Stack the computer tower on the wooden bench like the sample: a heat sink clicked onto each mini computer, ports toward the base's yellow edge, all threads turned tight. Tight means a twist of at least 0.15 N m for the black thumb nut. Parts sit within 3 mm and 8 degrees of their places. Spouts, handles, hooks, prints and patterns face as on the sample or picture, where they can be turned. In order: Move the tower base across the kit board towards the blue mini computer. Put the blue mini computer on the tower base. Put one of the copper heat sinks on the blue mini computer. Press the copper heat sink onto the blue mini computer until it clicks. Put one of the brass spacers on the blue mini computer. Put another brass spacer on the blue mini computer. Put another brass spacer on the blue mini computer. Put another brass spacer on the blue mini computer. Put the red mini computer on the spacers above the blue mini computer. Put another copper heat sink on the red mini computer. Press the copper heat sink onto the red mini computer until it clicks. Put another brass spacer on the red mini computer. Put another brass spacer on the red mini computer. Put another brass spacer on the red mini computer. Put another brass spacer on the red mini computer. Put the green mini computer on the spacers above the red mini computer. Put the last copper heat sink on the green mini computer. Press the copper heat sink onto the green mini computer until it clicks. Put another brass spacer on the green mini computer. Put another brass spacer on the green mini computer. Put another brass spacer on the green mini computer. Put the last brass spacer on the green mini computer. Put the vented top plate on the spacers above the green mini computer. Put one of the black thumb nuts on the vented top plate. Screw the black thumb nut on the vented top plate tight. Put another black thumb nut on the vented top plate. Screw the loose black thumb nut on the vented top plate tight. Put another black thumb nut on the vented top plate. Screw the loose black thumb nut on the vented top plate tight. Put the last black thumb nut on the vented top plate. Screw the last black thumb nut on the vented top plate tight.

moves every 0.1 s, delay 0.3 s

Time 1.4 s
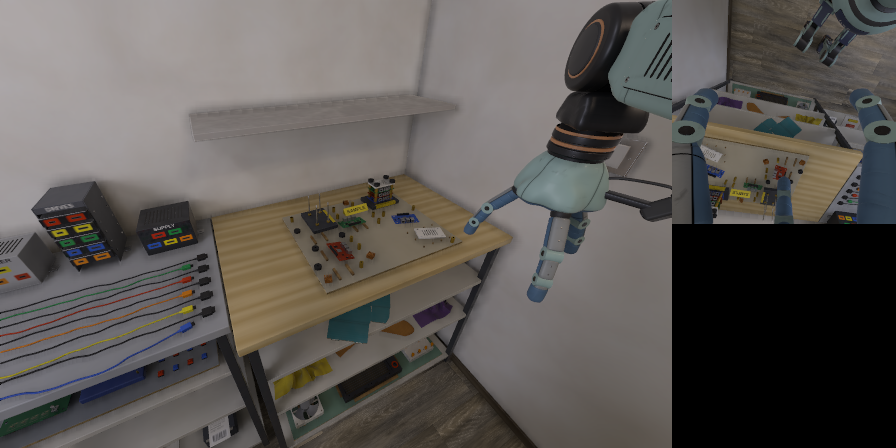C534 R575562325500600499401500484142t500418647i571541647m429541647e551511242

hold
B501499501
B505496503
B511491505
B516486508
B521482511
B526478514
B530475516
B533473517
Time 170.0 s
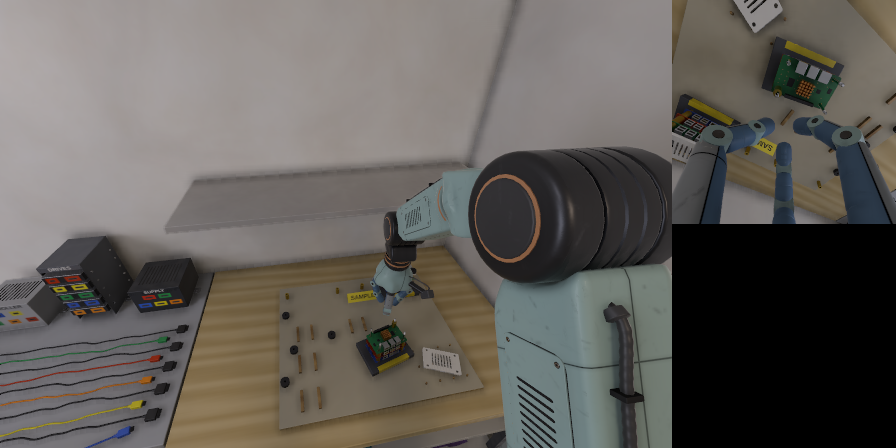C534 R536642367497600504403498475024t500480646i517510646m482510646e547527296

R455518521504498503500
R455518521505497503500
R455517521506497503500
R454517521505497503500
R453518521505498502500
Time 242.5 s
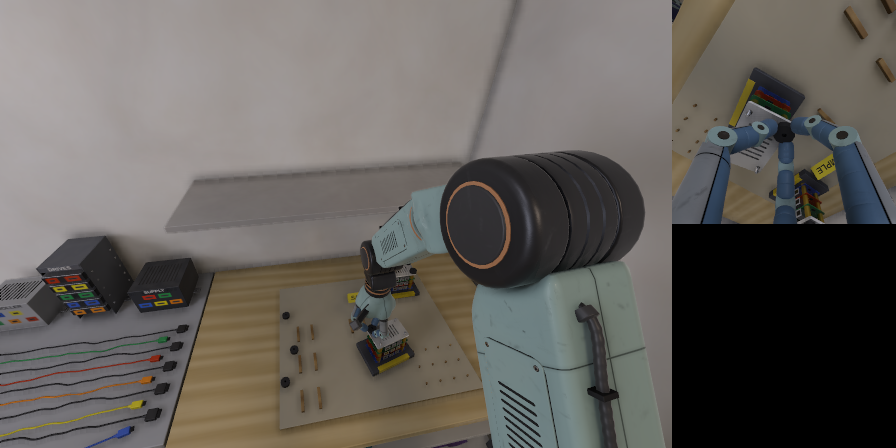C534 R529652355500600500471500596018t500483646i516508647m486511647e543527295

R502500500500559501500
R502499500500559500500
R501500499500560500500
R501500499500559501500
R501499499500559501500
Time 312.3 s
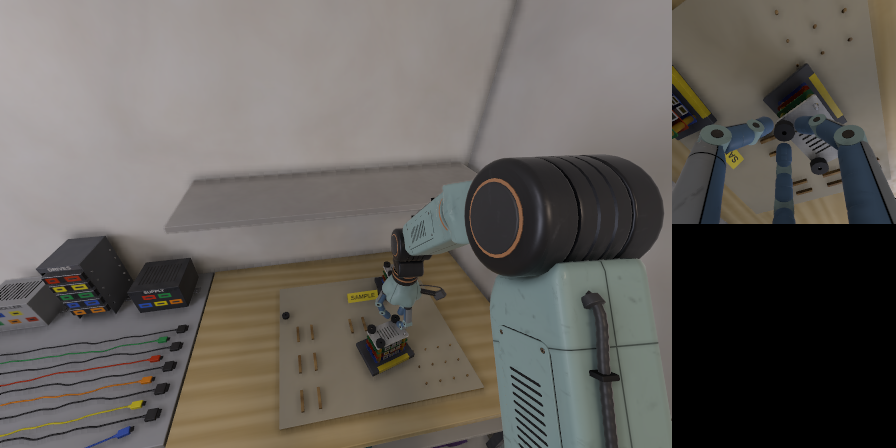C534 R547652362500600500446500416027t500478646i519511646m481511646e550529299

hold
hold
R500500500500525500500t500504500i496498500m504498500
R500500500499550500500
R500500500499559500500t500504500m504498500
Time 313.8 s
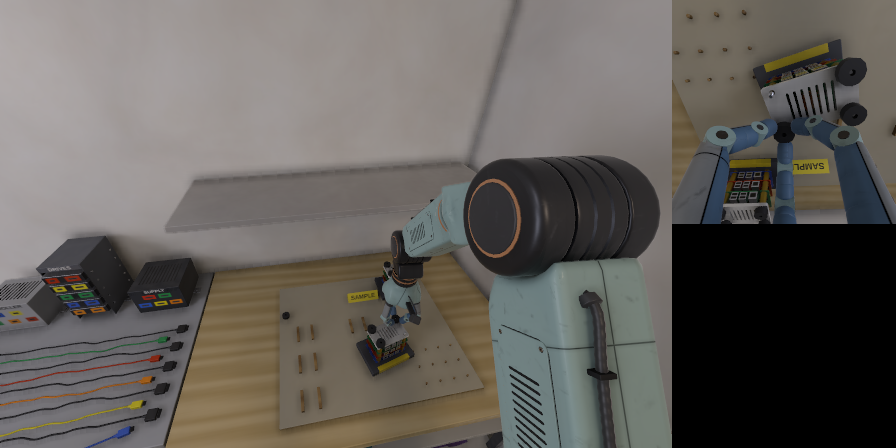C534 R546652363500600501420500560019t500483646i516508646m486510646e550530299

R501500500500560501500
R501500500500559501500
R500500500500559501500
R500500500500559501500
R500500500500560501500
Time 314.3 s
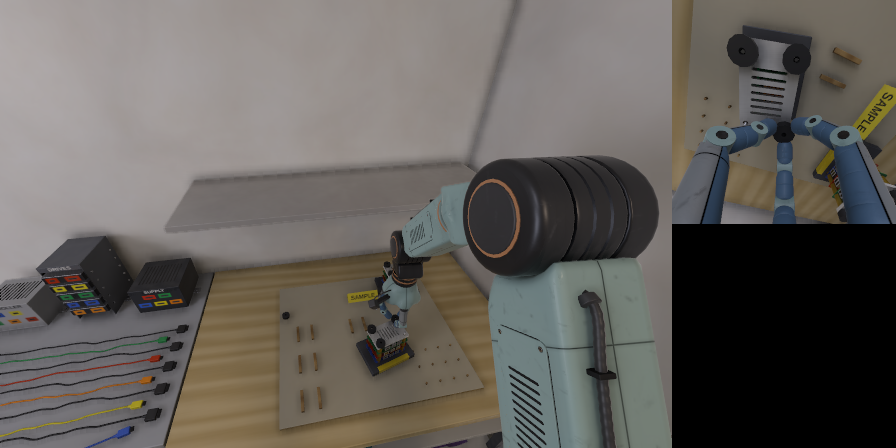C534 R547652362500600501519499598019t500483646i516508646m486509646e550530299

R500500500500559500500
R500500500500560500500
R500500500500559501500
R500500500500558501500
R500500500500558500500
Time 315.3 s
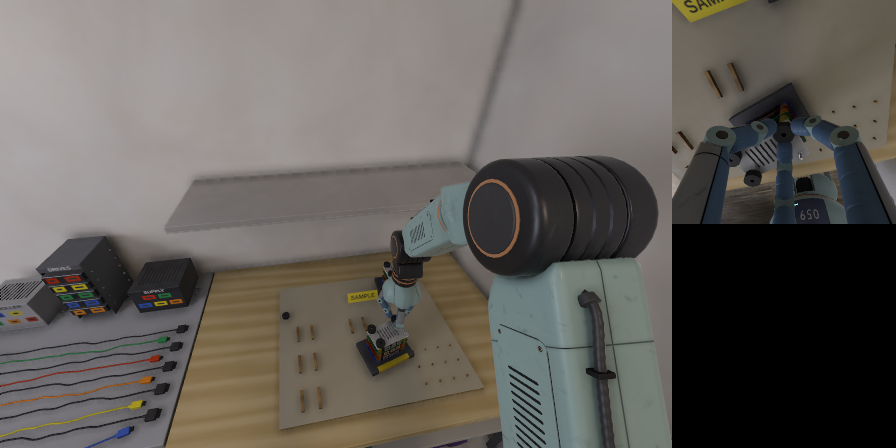C534 R546652362500600500564500424019t500483646i516508646m485509646e550530299

R500500500500502500500
hold
hold
R500499500i495498498m504497498
R500498501500495500500t500501499i498499499m501499499
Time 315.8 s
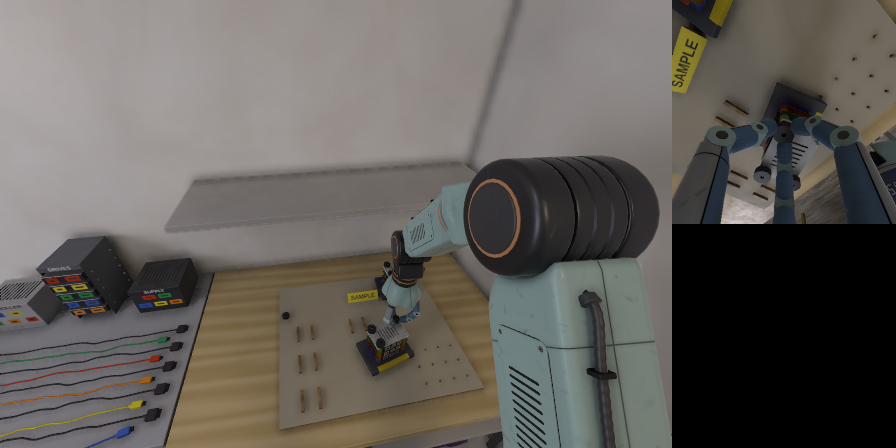C534 R546652362500600500527500404019t500483646i516508646m485509646e550530299

R500497501500475499500t500499500i501501500m499501500
R500496500500453499500t500497500i503501500m498501500
R500496500500443500500
R500498500500442500500i502501500m498501500
R500499500500441500500t500499500
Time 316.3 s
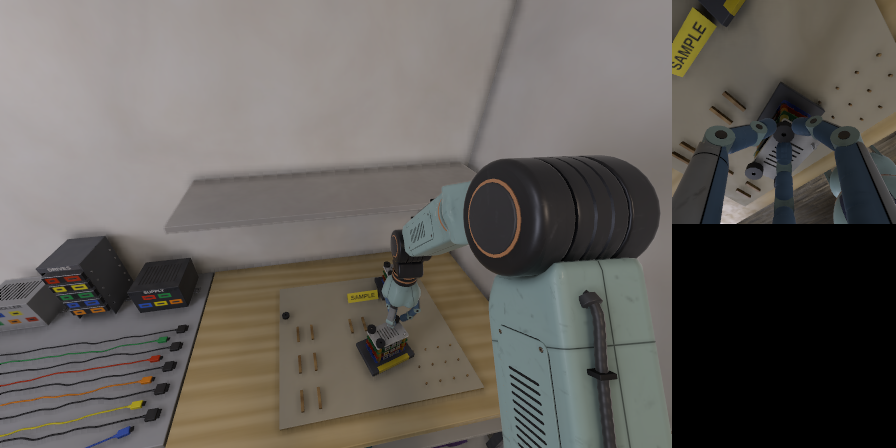C534 R546652363501600500552500415021t500482646i516509646m483510647e550530299

R500500500500441500500t500499500
R501500500500441499500i500501500m499500500
R500500500500441499500t500499500
R500500500500440500500
R500500500500441500500
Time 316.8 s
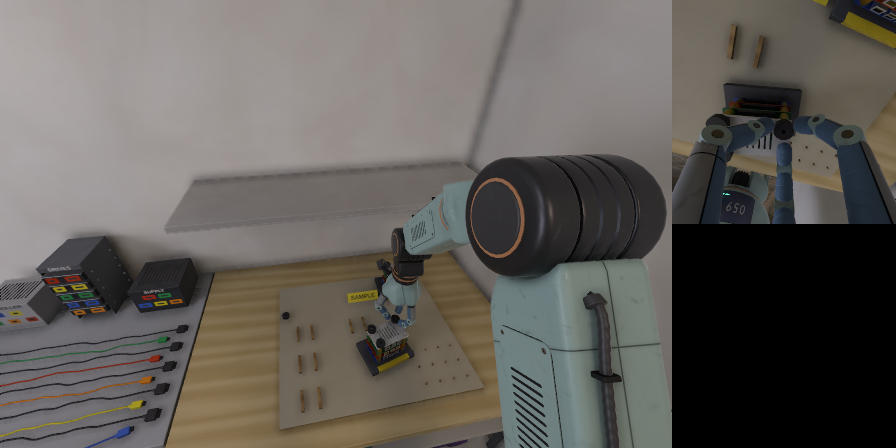C534 R547651363500600500598500519026t500479646i519510646m482511647e550529299

R500500500500442500500
R500500500500442499500
R500500500500441499500
R500500500500441500500
R500500500500442500500
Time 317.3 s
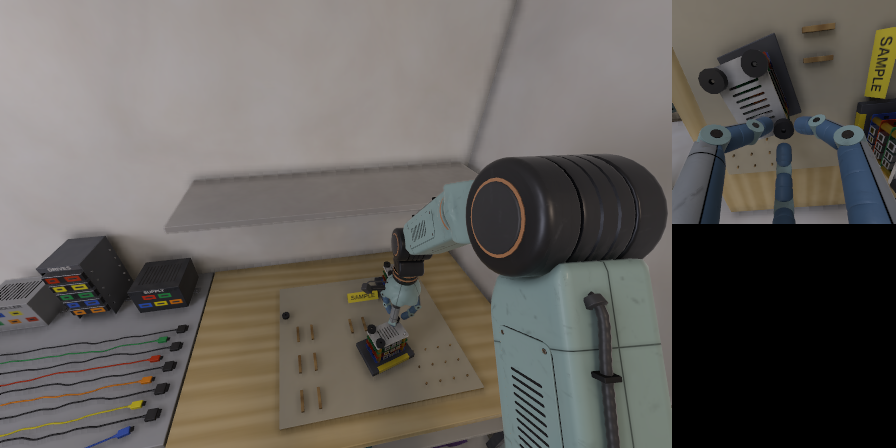C534 R546651363500600500534500594027t500478646i518511646m481511647e550529299

R500500500500441499500
R500500500500441499500
R500500500500441499500
R500500500500440500500
R500500500500440500500
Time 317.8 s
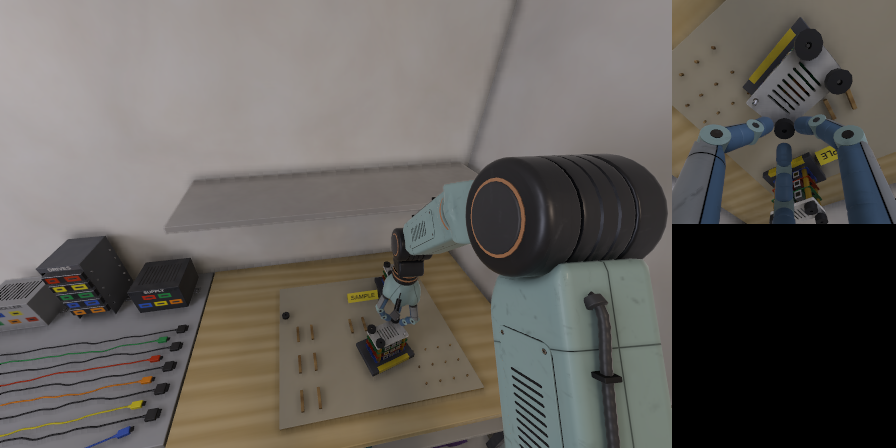C534 R546651363500600500424500564027t500478646i518511646m481511647e550529299

R500500500500441499500
R500500500500441499500
R500502500500441499500
R500503500500440500500
R500503500500442500500
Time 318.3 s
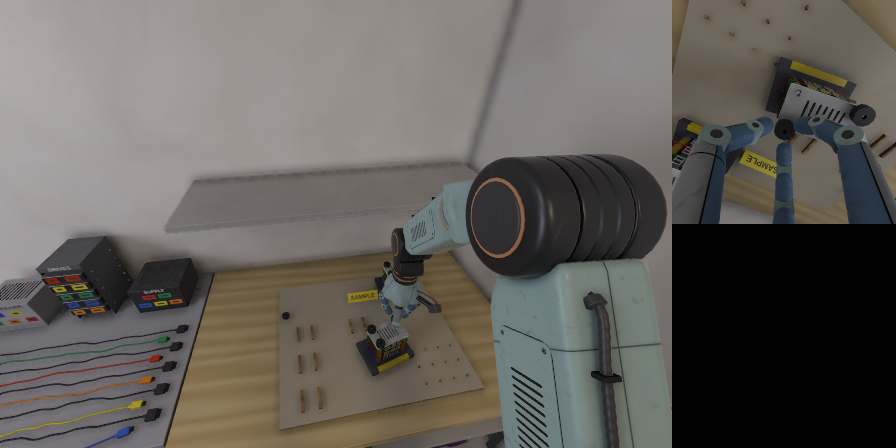C534 R546651363500600500409500459027t500478646i518511646m481511647e550529299

R500503500501446500500
R500502500501465500500
R500500500500488499500
R500500500
hold
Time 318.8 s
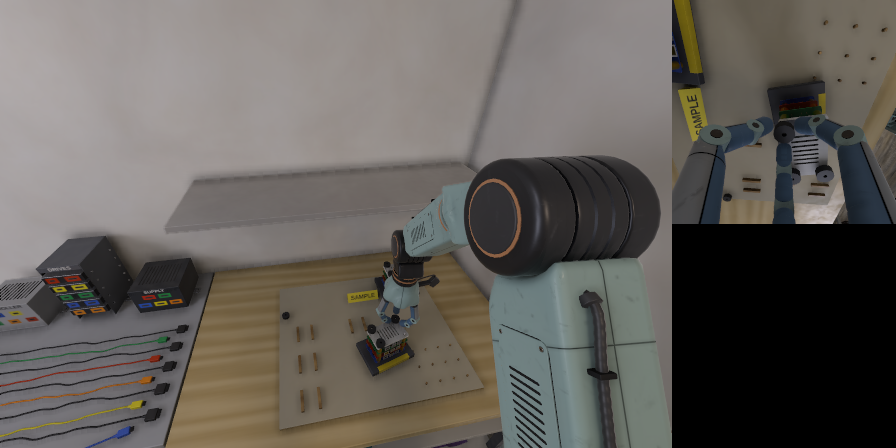C534 R546652363500600501483501402027t500478646i518511646m481511647e550530299

R500500500500505501500t500504500i497498500m504498500
R500500500500525501500
R500501500500547500500i497498500m504498500
R500501499500557500500t500504500i499500500
R500501500500559501500i500501500m500499499
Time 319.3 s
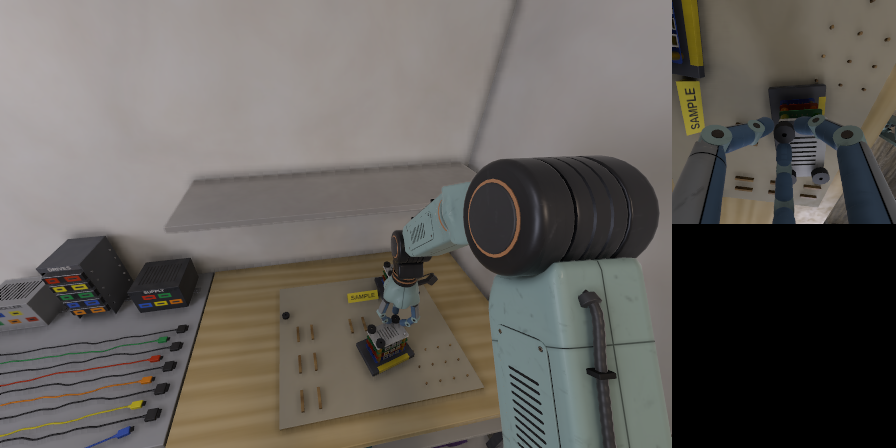C534 R546652363500600500468500405022t500481646i517509646m483510647e550530299

R500501500500559501500t500501499i497500499m503497498
R500500500500560500500t500503498i492497497m507495497
R500500500500558500500t500504498i492496497m508494497
R500500500500559501500m507495497
R500500500500559501500
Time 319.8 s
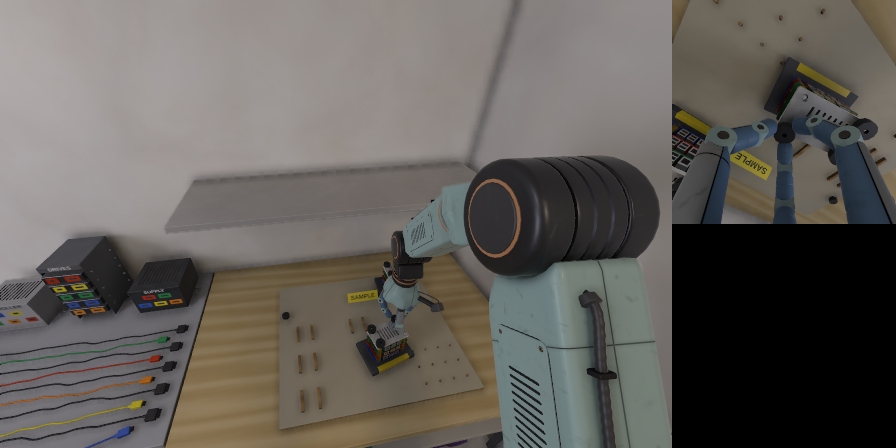C534 R546653362500600501401500485020t500483646i516509646m485510646e550530299

R500500500500560501500
R500500500500560501500
R500500500500560501500m506495497
R500500500500560501500
R500500500500558501500
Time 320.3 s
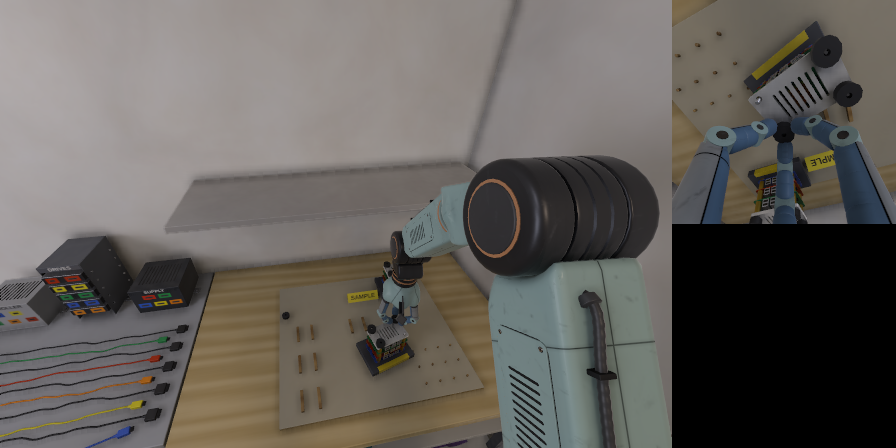C534 R546653362500600501444499583019t500483646i516508646m486510647e550530299

R500500500500558501500
R500500500500560501500
R500500500500559501500
R500500500500560501500
R500500500500560500500
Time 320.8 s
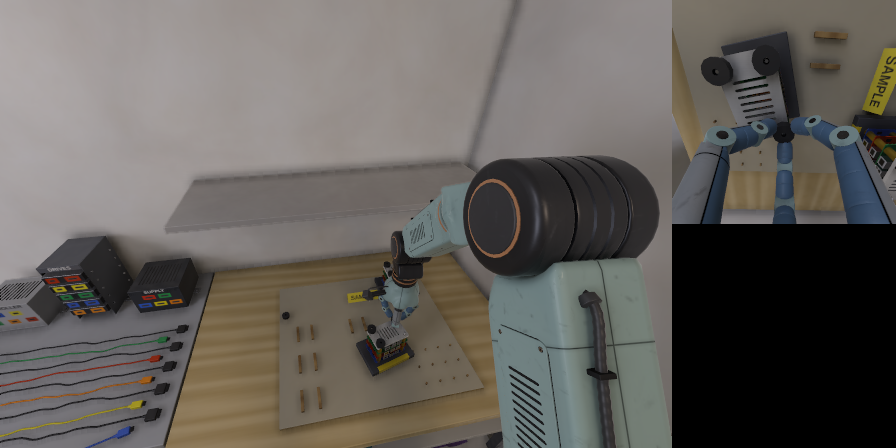C534 R546653362500600501550499587019t500483646i516508646m485510647e550530299

R500500500500558500500
R500500500500558501500
R500500500500560501500
R500500500500559501500
R500500500500559501500
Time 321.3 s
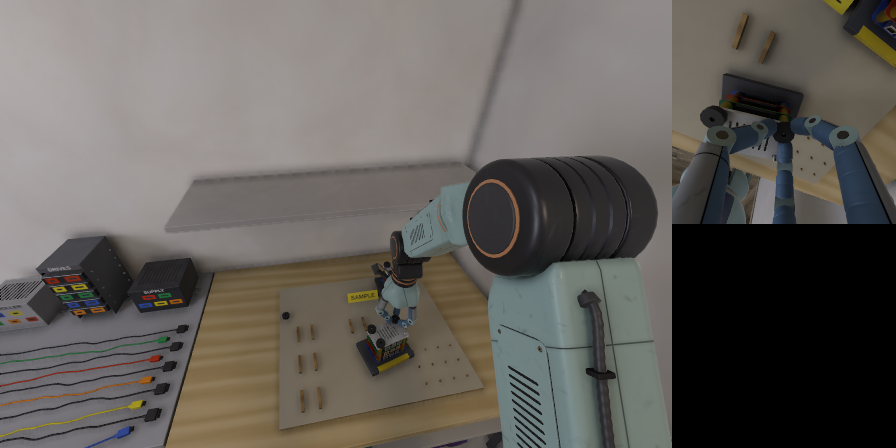C534 R546653362500600501600500492019t500483646i516508646m485510647e550530300

R500500500500559500500
R500500500500555500500
R500500500500533500500
R500500500500512500500i493499497m504493497
hold
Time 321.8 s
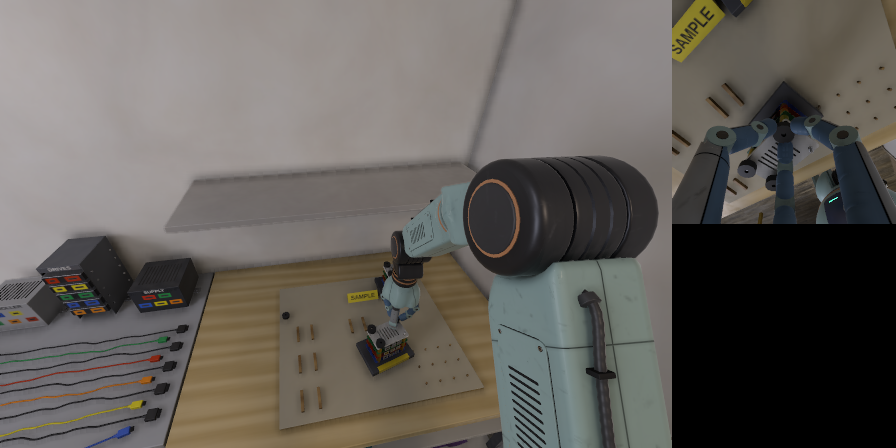C534 R546653362500600500538500407019t500483646i516507646m486510646e550530300

hold
Rt500503498i494500498m503495498
R500499500500496500500t500501499i498500499m501498499
R500497500500475500500t500499500i501500500m499501500
R500496500500453500500t500497500i503501500m497502500
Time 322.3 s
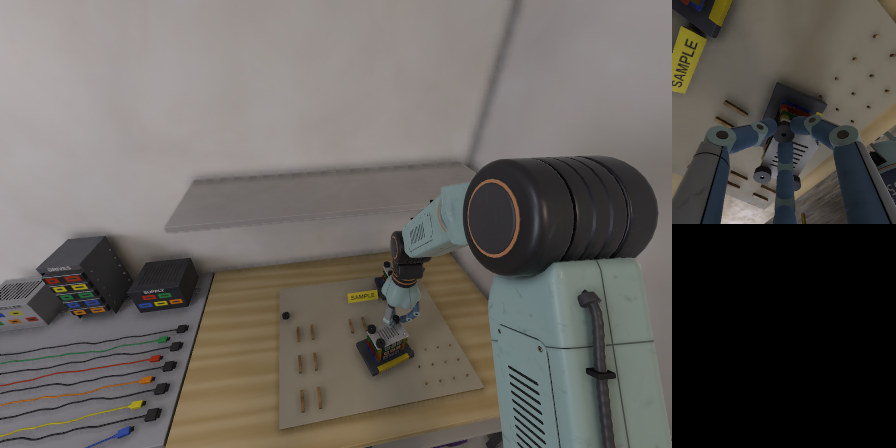C534 R546653362500600500528500404019t500482646i516507646m486510646e550530300

R500496500500443499500i502501500
R500498500500442499500t500498500
R500499501500440500500i501502500m498500500
R500500501500440500500i500502500
R501500500500442500500t500499500m498499500
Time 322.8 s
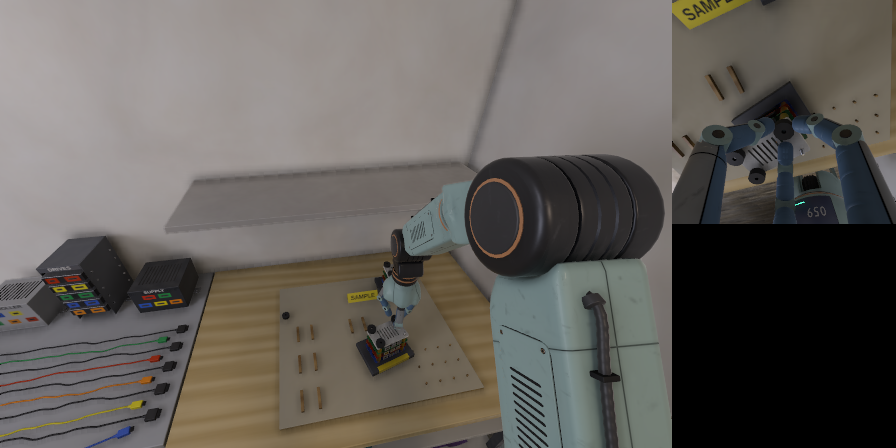C534 R546651362501600500589500454025t500479646i519508646m483512646e550529299

R500500499500441499500
R500500500500442499500i500501500
R500500500500440500500
R500500500500441500500
R500500500500442499500
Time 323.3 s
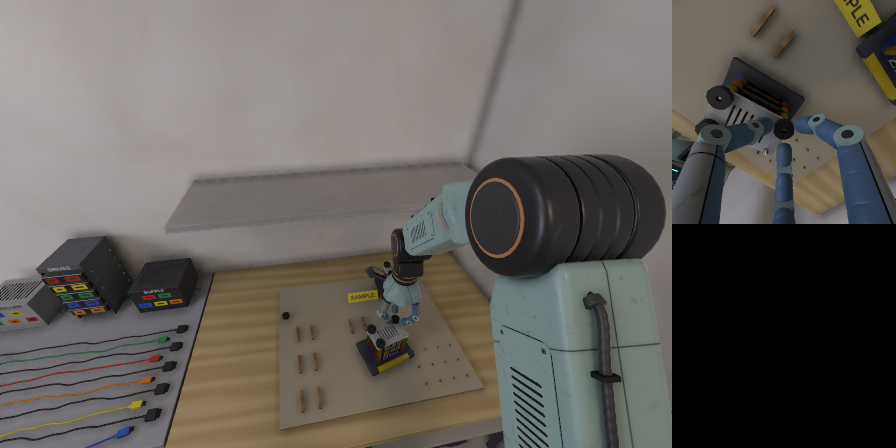C534 R546651362501600500580499561027t500478646i519510646m481511647e550529299

R500500500500441499500
R500500500500442500500
R500500500500440500500
R500500500500440499500
R500500500500442499500
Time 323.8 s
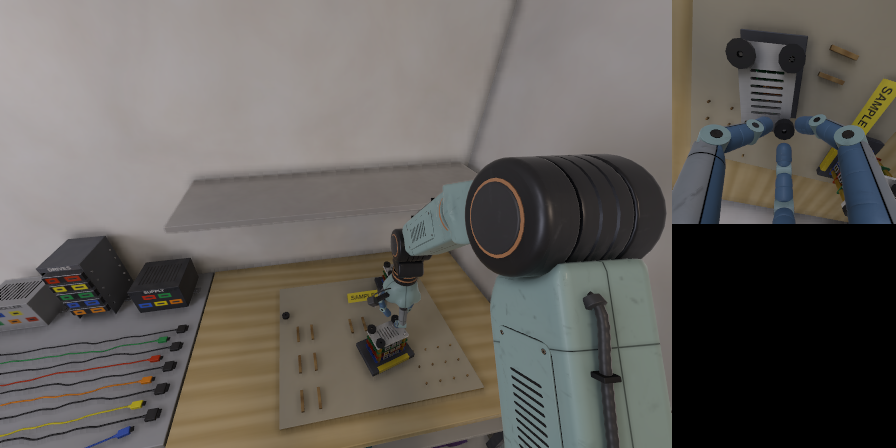C534 R546651362500600501480499598028t500478646i519511646m481511647e550529299

R500500500500442499500
R500500500500442499500
R500500500500442500500
R500500500500441500500
R500500500500440499500
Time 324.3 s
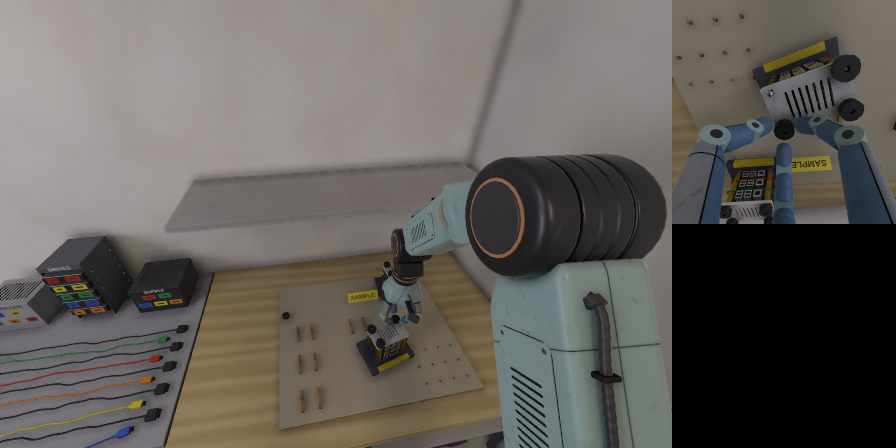C534 R546651362500600501403500524028t500478646i519511646m481511647e550529299

R500501500500440499500
R500503500500442499500
R500504500500440499500
R500503500500445500500
R500502500500467500500
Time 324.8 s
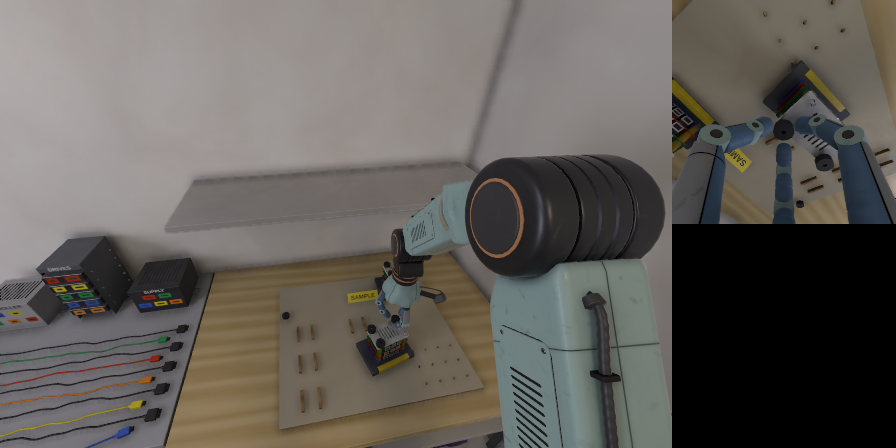C534 R546651362500600500428500430028t500478646i519511646m481511647e550529299

R500501500500489500500
R500500500
hold
R500500500500504500500t500504500i496498500m504498500
R500500500500525500500
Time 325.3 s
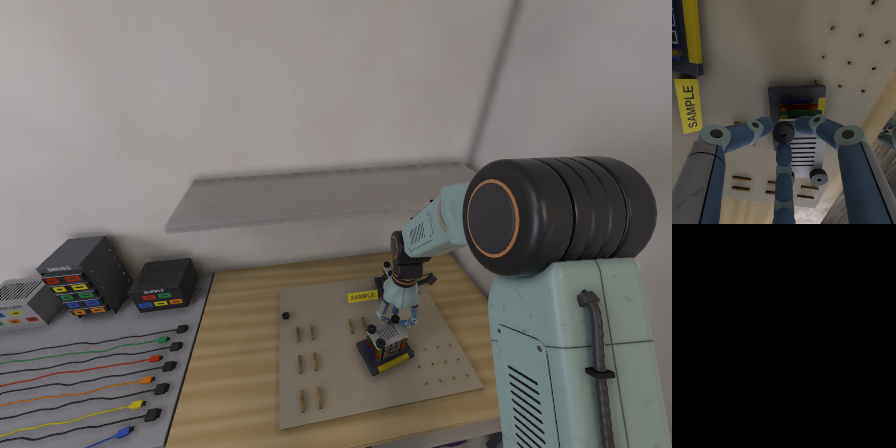C534 R546653362500600500485500401028t500478646i519511646m481511647e550530300

R500500500500547500500t500504500i496498500m504498500
R500500500500557500500t500504500i496497500m504497500
R500500500500559501500t500499500i496497500m500499500
R500500500500559501500t500502499i496499498m503497498
R500500500500559500500t500505497i491499496m506495496
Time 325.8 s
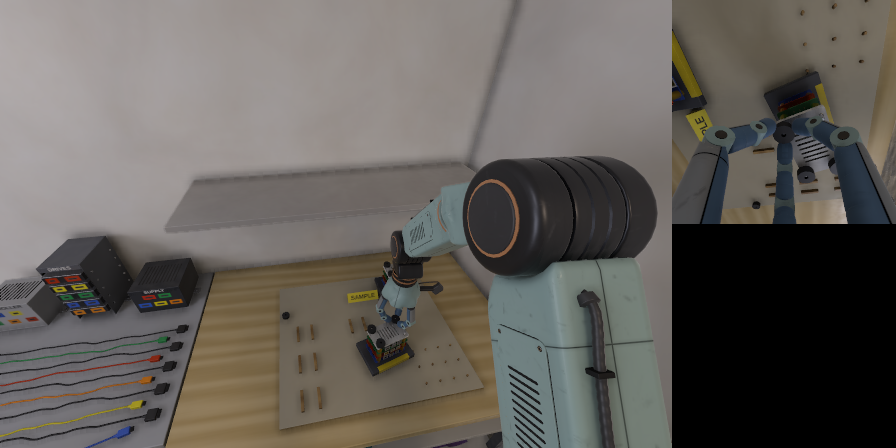C534 R546653362500600500432500427021t500482647i516508647m485510647e550530300

R500500501500559500500t500505498i492499496m507493496
R500500501500560501500i492500497
R500499501500559501500
R500499501500560500500i491502497m504492497
R500500501500560500500m503490497
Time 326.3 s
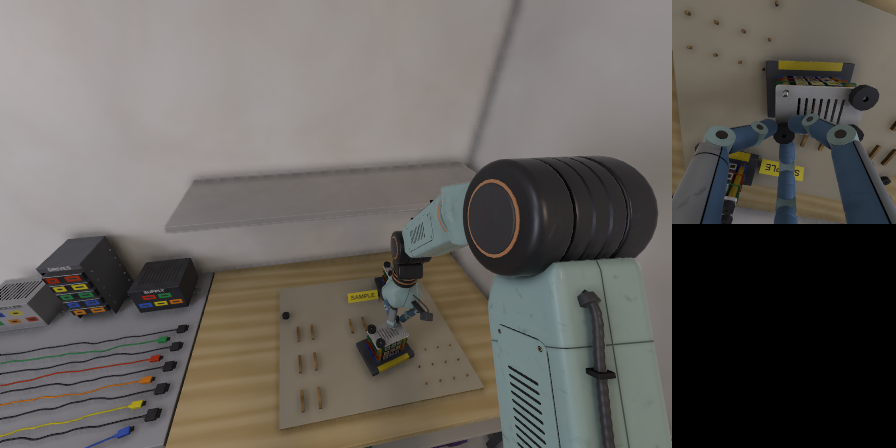C534 R546653362500600500404500530019t500483646i517504646m487512646e550530300

R500500500500557501500
R501499501500543501500i491505498m502490497
R501499501500528500500
R500500500500499500500i491508498m501488497
hold
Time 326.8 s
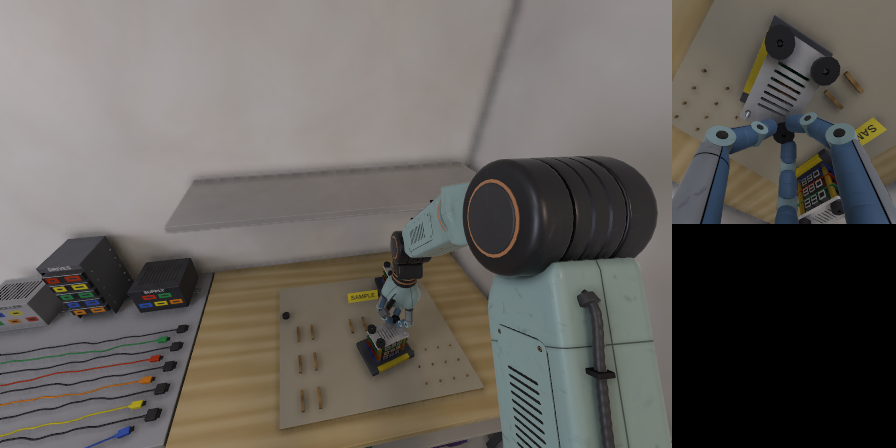C534 R546653362500600500475500597018t500483646i516501645m489513646e550530300

hold
hold
hold
R501500500500511500500
R501500500500522500500t500508496i486505495m506485494
R501500500500527500500t500514493i479501491m513481489
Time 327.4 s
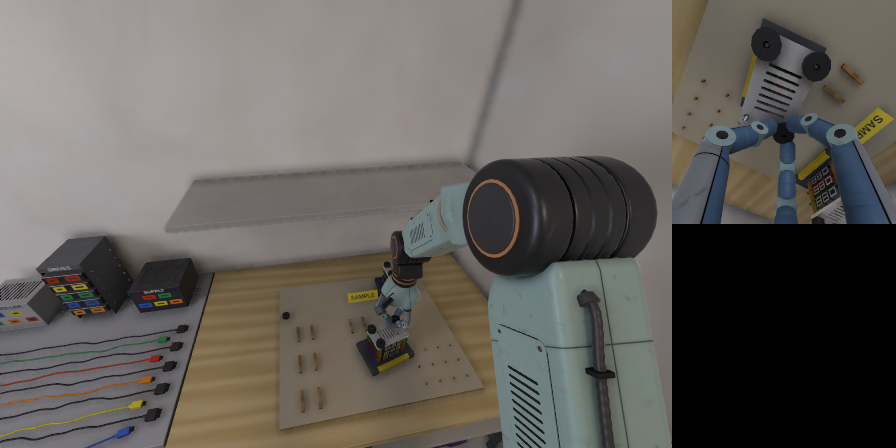C534 R546653362500600500474500596018t500483646i516503645m487512646e550530300

R501500500500527500500t500514493i477501490m514480488
R501499500500527500500
R501499501500527501500m513478488
R501499501500528501500i477503490
R501499500500526500500t501514493i477504490m512477488
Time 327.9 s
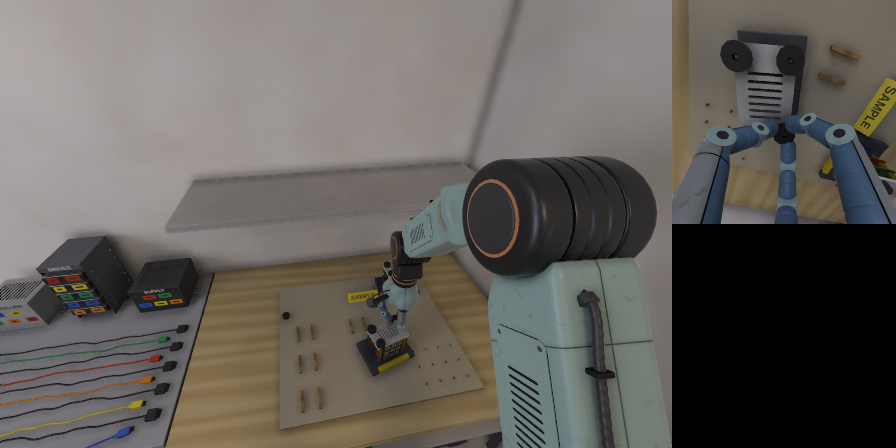C534 R546653362500600500514500599016t500484645i515501645m489513646e550530300

R501499500500520500500
R500500500500500500500
Rt501514493i476506490m511476488
hold
hold
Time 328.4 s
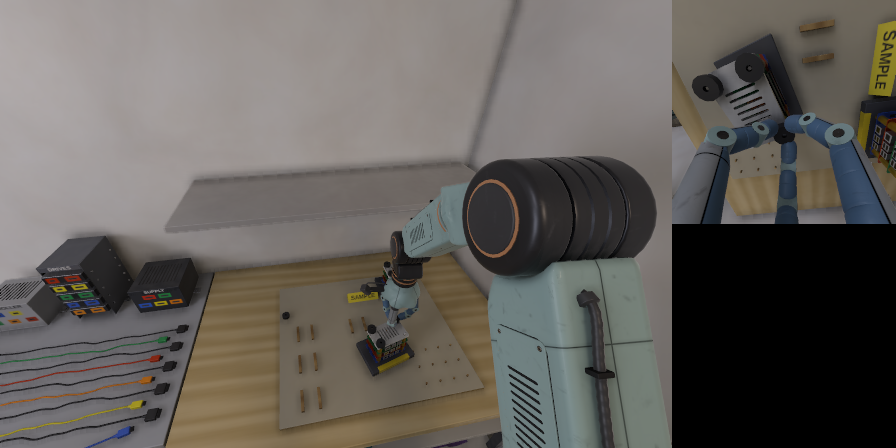C534 R546653362500600500551500586016t500484645i515501645m489513646e550530300

hold
Rt501513493i477504490m512477488
Rt500507497i489500496m507490495
R501499500t500499500i500501500m500500501
Rt500498500i502502500m498501500
Rt500497500i502503500m496501500
hold
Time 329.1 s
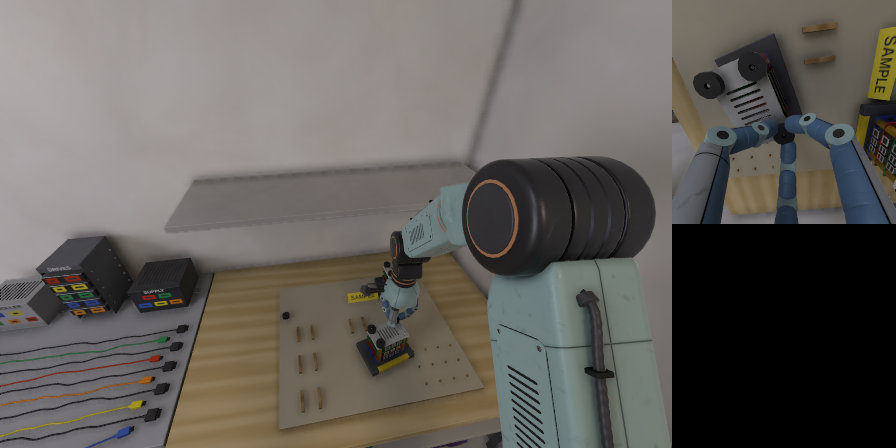C534 R546653362500600500546500589017t500484645i516501645m488513646e550530300

Rm498500500
R500498500t500496500i504505500m495501500
R498489500500499500500t500495501i506508501m494500501
R494480501500495500500t500495501i504508501m494499501
R481482505500485500500
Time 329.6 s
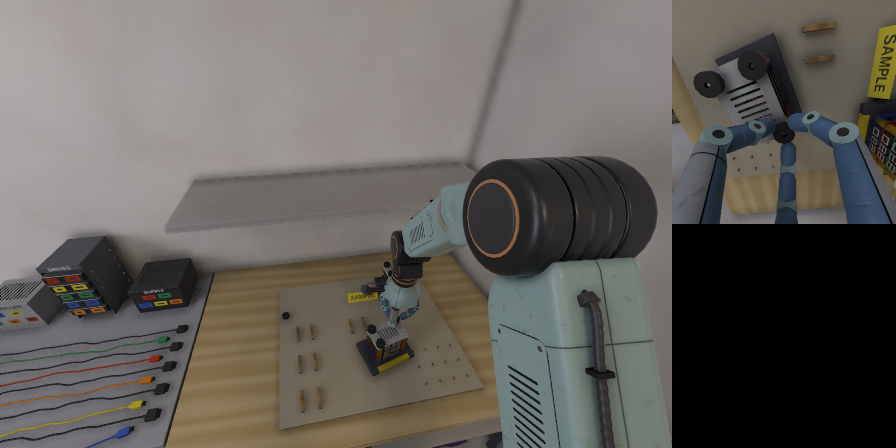C534 R546652362500600500546500589025t500480646i519504645m484515646e550530299

R468490508500474500500t500498500i500503501m498499500
R458502511500466500500
R451512513501461500500
R450517513501460500500m499500500
R449517512501458500500
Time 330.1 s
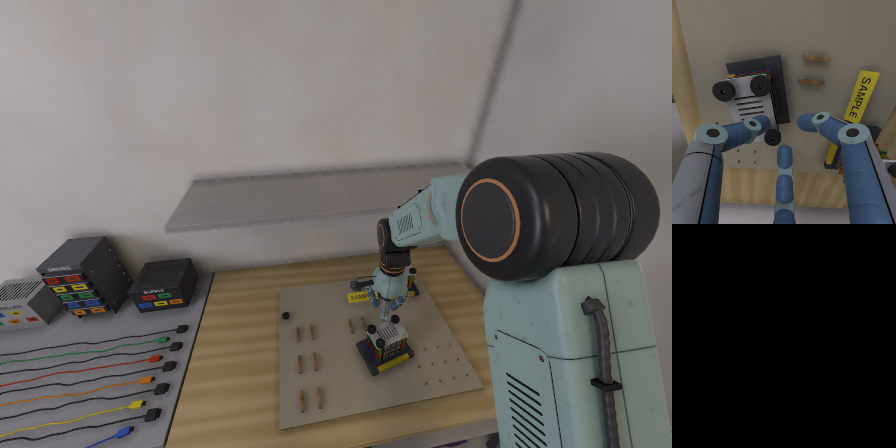C534 R533646366500600500511500599035t500474646i523512647m478513647e545529299

R450517512501459500500
R450517513501459500500
R451517513501460500500
R451517512501460500500
R450517512501459500500
